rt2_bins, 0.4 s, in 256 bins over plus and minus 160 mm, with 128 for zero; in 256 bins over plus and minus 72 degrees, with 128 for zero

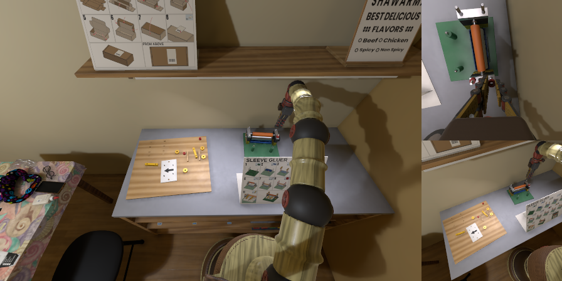R 872 -73 171, 5 -1 -100, 100 8 5, 16. Base. Camera 55 208 932, 60 14 -79, 22 -98 0

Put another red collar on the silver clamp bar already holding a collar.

0 129 125 117 128 127 128 255 128 128 128
